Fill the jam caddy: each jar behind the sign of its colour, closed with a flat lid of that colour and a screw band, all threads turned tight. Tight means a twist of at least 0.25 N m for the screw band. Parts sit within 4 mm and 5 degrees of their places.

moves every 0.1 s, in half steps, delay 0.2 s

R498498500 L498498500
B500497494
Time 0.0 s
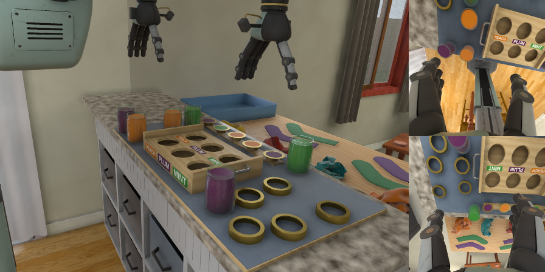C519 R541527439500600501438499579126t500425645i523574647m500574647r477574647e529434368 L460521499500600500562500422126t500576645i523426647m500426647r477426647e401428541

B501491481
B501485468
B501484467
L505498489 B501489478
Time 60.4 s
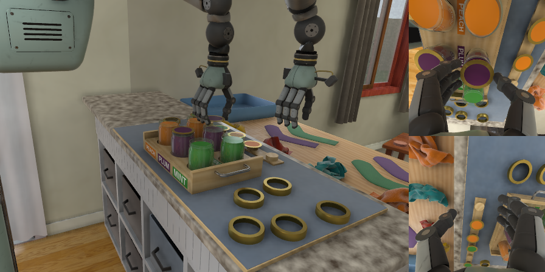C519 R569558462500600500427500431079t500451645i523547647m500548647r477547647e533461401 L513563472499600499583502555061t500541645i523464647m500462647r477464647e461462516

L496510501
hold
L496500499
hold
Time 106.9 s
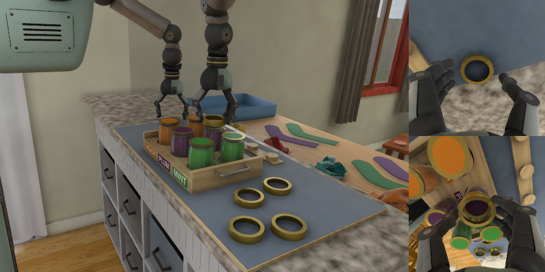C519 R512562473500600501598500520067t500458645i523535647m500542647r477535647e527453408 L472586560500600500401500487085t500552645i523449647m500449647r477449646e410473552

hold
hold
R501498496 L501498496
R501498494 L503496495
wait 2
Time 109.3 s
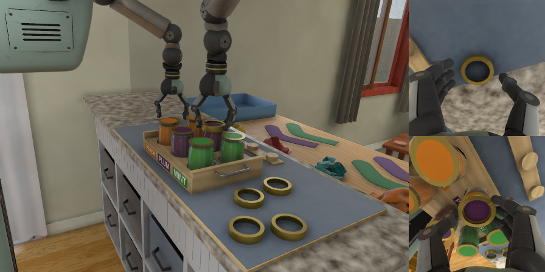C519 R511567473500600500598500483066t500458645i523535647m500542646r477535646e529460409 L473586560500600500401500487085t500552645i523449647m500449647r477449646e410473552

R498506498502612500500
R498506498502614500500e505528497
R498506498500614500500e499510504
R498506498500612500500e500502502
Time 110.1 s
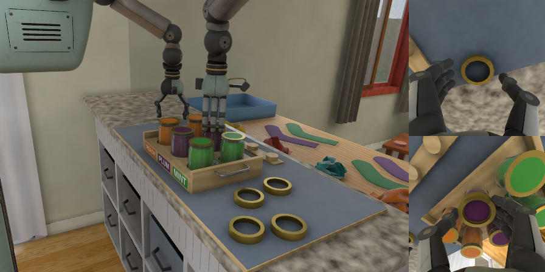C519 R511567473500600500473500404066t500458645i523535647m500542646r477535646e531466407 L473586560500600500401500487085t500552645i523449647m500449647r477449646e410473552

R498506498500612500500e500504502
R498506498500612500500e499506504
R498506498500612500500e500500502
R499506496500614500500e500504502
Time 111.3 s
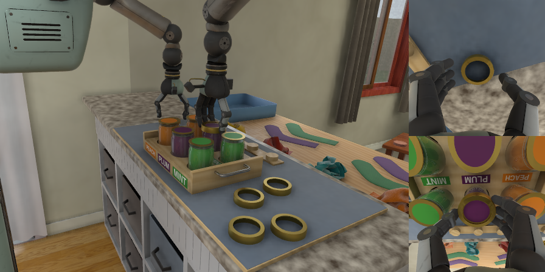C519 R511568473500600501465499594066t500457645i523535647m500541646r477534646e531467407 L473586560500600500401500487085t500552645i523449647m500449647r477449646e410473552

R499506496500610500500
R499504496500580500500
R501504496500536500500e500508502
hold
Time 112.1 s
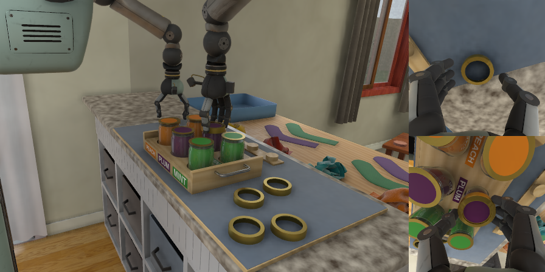C519 R511568473500600501549499587066t500457645i523535647m500541646r477534647e531467407 L473586560500600500401500487085t500552645i523449647m500449647r477449646e410473552

R499500496i500501500r500501500 L498514498t500490500i500510500m500510500r500511500
R499492496i500501500m500501500r500501500 Li500511500m500511500r500511500
R499484496500494500500t500500501i500501500m500501500r500501500 Lt500495500i500512500m500511500r500512500
R499486496500456500500t500499500i500502500m500502500r500502500 Lt500504500i500507500m500502500r500506500
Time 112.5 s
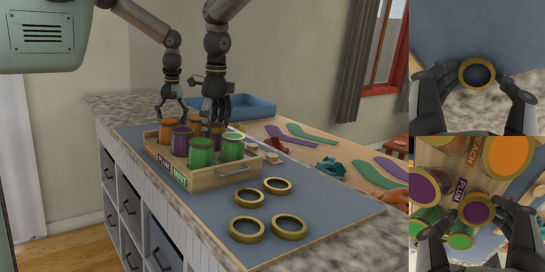C519 R511568473500600500549500587070t500455645i523536647m500543646r477535647e531467407 L472591560500600500401500487071t500544645i523456647m500455647r477457646e411476552

R499494496500414500500t500495500i500507500m500506500r500506500 L498498498t500495500i500503500m500505500
R499498496500394500500t500494500i500512500m500507500r500511500e492472508 Lt500485498i500504499m500507499r500504499
R498498498500392500500t500496500m500505500 Lt500478497i500506499m500510499r500507499
R500498498500392500500t500499500i500505500m500501500 Lt500480497i500507499r500508499
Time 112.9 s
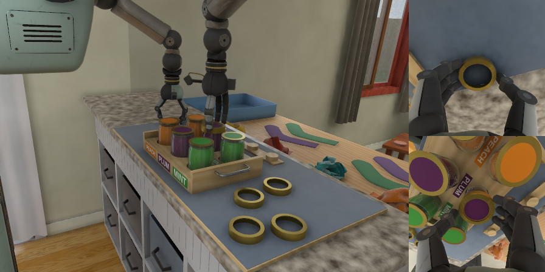C519 R511566472500600500508500600076t500453645i523541647m500547647r477540647e530463407 L472591560500600500401500487068t500545645i523465647m500459647r477464646e411476552

R500500498500398500500m500499500e490476510 Lt500479496i500511498m500514498r500511498
R501498496500438500500m500498500 Lm500515498
R499498496500478500500
Lt500480497r500511499
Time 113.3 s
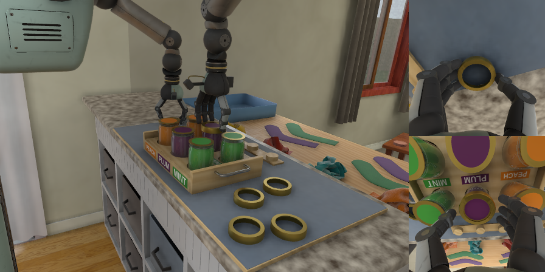C519 R511566473500600501438500578081t500451645i523548647m500549647r477547647e528457409 L472591560500600500401500487066t500542645i523465647m500458647r477464646e411476552

hold
Rt500501500i500499500m500498500r500498500
R498504498t500505500i500496500m500495500r500495500
R498510498t500508500i500492500m500492500r500492500
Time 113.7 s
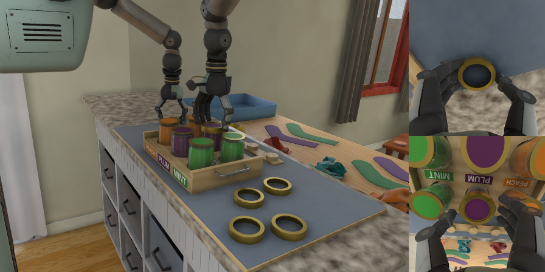C519 R511566473500600501435500576079t500451645i523548647m500548647r477547647e528457409 L472591560500600500401500487066t500542645i523465646m500459647r477465646e411476552

R500508498t500511500i500490500m500490500r500490500
Rt500509500i500489500m500500501r500489500
Rt500498500i500489500m500501500r500490500
Rt500510499i500497499m500492499r500497499
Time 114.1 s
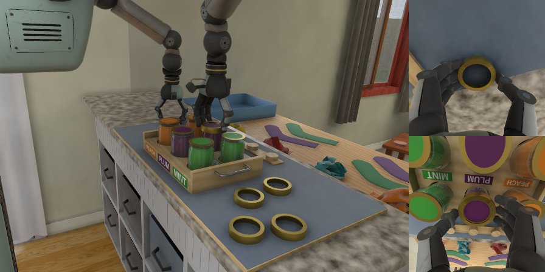C519 R511567473500600501435500576069t500457645i523538647m500544647r477537647e528458409 L472591560500600500401500487066t500542645i523465646m500459647r477465647e411476552

Rt500523495i500493498m500486498r500492498
R499502496t500533492i500489497m500483498r500488497
R498510498500510500500
R496518499500528500500t500532491i500485497m500479497r500483497
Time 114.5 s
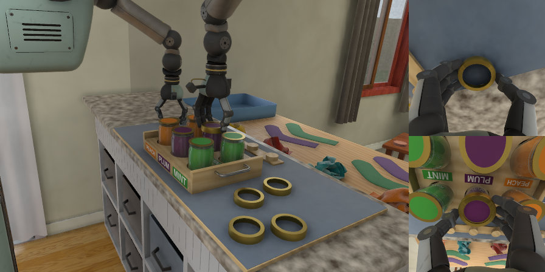C519 R511568473500600501435500576067t500459644i523536646m500543646r477536646e528459409 L472591560500600500401500487066t500542645i523465646m500459647r477465647e411476552

R496518499500560500500t500532492
R496518499500588502500m500480498r500484498e506532499
R498518498500602502500
R498516500500604500500
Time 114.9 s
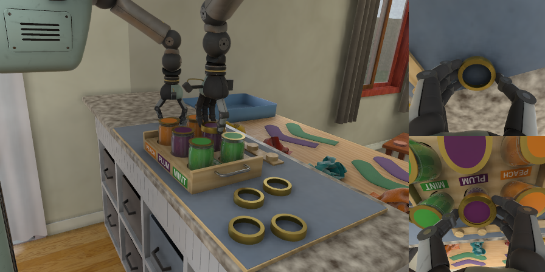C519 R511568473500600501471499596066t500459644i523535646m500542646r477535646e529462409 L472591560500600501401500487066t500542645i523465646m500459647r477465647e411476552

R498516500500604500500
R498516500500602500500e504532499
R500516500500586500500
R502514498500566500500
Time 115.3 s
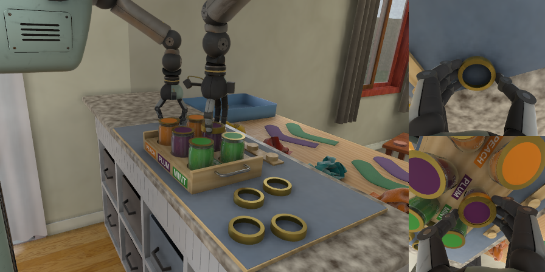C519 R511568473500600501545499589066t500459644i523534645m500542646r477535646e531468408 L472591560500600501401500487066t500542645i523465646m500459647r477465647e411476552

R500514498500546502500
R500514498500530502500
R500514498498516502500
R501514496498508500500
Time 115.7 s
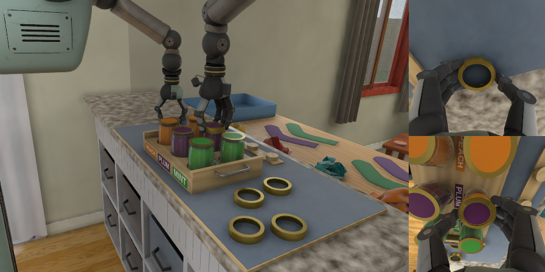C519 R511569473501600501573499569066t500459644i523534645m500542646r477536646e531471407 L472591560500600501401500487066t500542645i523465646m500459647r477465647e411476552

hold
hold
R503508497t500525495i500490499m500485499r500488498
R503502495t500509499i500497500m500495500r500496500
R503502495t500499500i500501500m500501500r500501500
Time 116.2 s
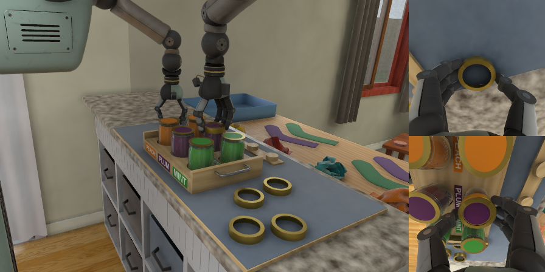C519 R511569473501600501574499567066t500459644i523534645m500542646r477536646e531471407 L472591560500600500401500487066t500542645i523465646m500459647r477465647e411476552

R501500494500502502500 L500496498
R499498494m500501500r500501500 L499484496
R499494496t500501500i500501500m500501500r500501500 L500470490
R499488496t500498500i500503500m500503500r500503500e497486503 L508452475500498500500e504474499
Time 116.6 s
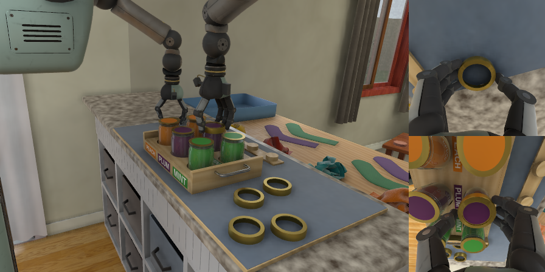C519 R511569473500600500575500566070t500456644i523536646m500543646r477537646e531471407 L472591561500600500401500487066t500542645i523465646m500459647r477465647e411475552

R499482496t500494500i500509500m500506500r500509500e497474505 L516438454500496500500e507468495
R501472494t500489500i500515500m500509500r500512500e496464501 L526438430500494500500e515472495
R504462491500496500500t500491500r500511500e497464495 L531446413500492500500e528478492
R509454486500480500500t500496501i500507501m500504500r500506500 L535446407500492500500e542478485
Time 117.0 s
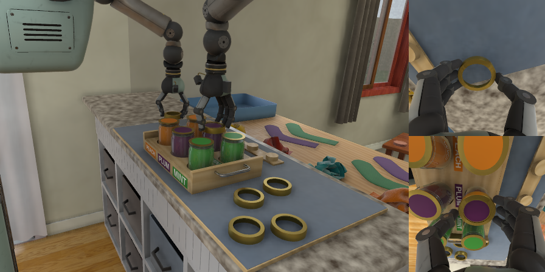C519 R511566473500600500575500566077t500453644i523541646m500548646r477543647e531466407 L475580554500600500401501485066t500542645i523465646m500459647r477465647e411469552

R517454479500456500500m500501500 L535448405500492500500
R525460469500432500500m500498500 L536448403500492500500
R531470462500414500500 L536448403500492502500
R534480458500406502500e507468461 L538448404500492500500e557476472
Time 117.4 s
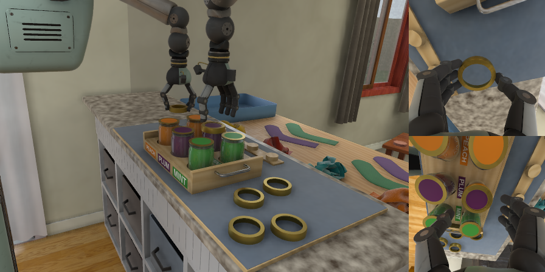C519 R514557470501600501558499581088t500447645i523551647m500553646r477550647e532458401 L483569534501600500402501479066t500542645i523465646m500459647r477465647e419465549

R536490457500406502500e504470462 L538450404500492500500e560474468
R537496455500406500500e504476462 L536460401500492500500e566478461
R537498455500404500500e509490461 L536474401500492500500e570472452
R537500455500406500500 L531500413498494500500e566484453
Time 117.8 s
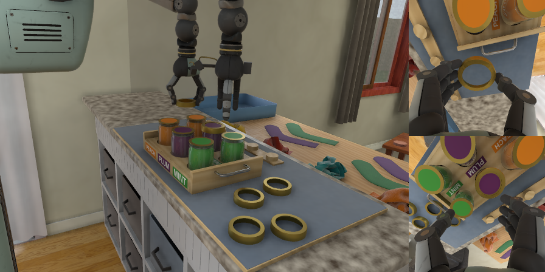C519 R522553461500600501493499600086t500447645i523551647m500551646r477550647e533451392 L491558513500600501404501473066t500542645i523465646m500459647r477465647e431459542

R537500455500406500500 L526522428498494500500
R536502457500404500500 L517528452500494500500
R536502459500404500500 L508522475500494500500
R533504460500406500500e500486473 L500512492
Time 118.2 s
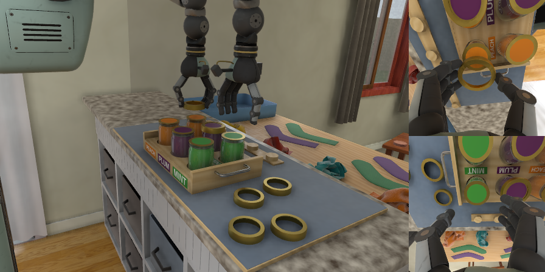C519 R530553451499600501429499571086t500447645i523551647m500551646r477550647e535449382 L498560496500600500405500468066t500542645i523465646m500459647r477465647e443459534

R533506460500404498500e500490473
R533506460500404498500e508514465
R536506459500406500500e511524461
R536510457500404500500e509526467
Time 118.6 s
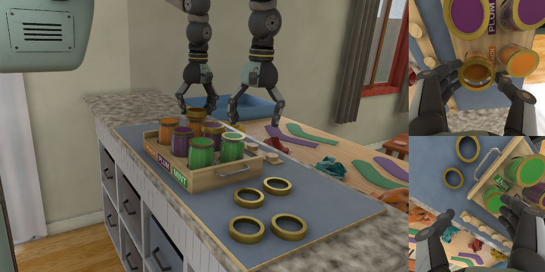C519 R538555444499600501401499516086t500447645i523551647m500551646r477550647e535447377 L499562494500600500406500466066t500542645i523465646m500459647r477465647e444460533

R534516458500404500500e506520471
R531524464500406500500e507526477
R525532471500406498500
R517544479500404498500e508530493
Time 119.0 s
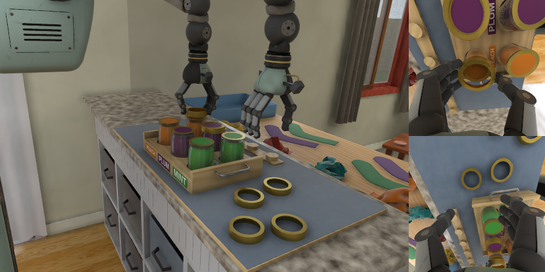C519 R547558434499600501420499441086t500447645i523551647m500551646r477550647e537453367 L499562494500600500406500466066t500542645i523465646m500459647r477465647e444460533

R509548486500408498500e508536500
R504554491500422500500e509546504
R503554495500442500500e508544508
R503554495500468500500
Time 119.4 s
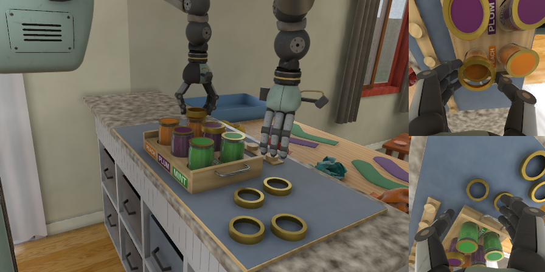C519 R551568429499600500475500403086t500447645i523551647m500551646r477550647e539460366 L499562494500600500406500466066t500542645i523465646m500459647r477465647e444460533

R503552495
R501548494
R501540496
R498526498
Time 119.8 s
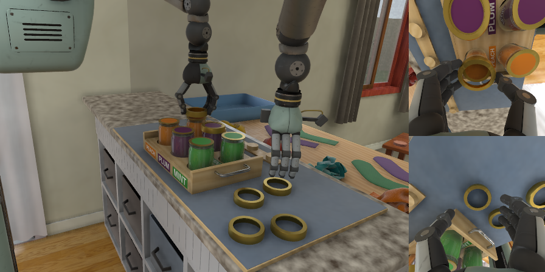C519 R552580428499600500495500400086t500447645i523551647m500551646r477550647e540467367 L499562494500600500406500466066t500542645i523465646m500459647r477465647e444460533

R498516498
Li500509499r500511498
hold
hold
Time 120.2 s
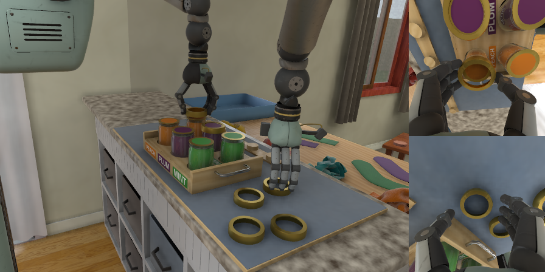C519 R552586428499600500495500400086t500447645i523551647m500551646r477550647e540470368 L499562494500600500406500466066t500542645i523465646m500459647r477465647e444460533

hold
hold
R495498503 L498498502
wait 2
L496500501
